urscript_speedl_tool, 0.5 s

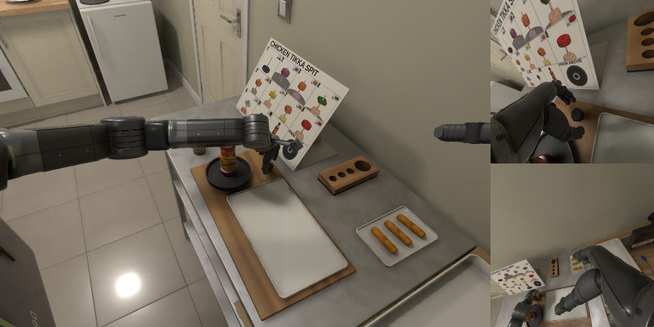R 240 172 206, -26 57 78, 95 29 10, 96, tips 15 -12 123, 21 106 124, 4 106 125, -13 107 122, -28 104 102. L 84 626 645, 0 100 0, -37 0 -93, 55, tips 15 -12 125, 23 -80 126, 6 -83 125, -10 -40 65, -21 -39 59. Camera 675, 1 70 72, 100 -2 0

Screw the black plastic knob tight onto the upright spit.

speedl(in_tool([0.000, 0.000, 0.000, 0.00, 0.00, 0.00]), a=5) # right
rq_move(0) # right
set_thumb([0.000, 0.000, 0.000]) # right
set_index([0.000, 0.000, 0.000]) # right
set_middle([0.000, 0.000, 0.000]) # right
set_ring([0.000, 0.000, 0.000]) # right
set_little([0.000, 0.000, 0.000]) # right
speedl(in_tool([0.000, 0.001, 0.015, 0.00, 0.00, 0.00]), a=5) # left
rq_move(141) # left
set_thumb([0.000, -0.008, -0.001]) # left
set_index([0.000, 0.010, -0.001]) # left
set_middle([0.000, 0.007, -0.001]) # left
set_ring([0.000, 0.000, 0.000]) # left
set_little([0.000, 0.000, 0.000]) # left
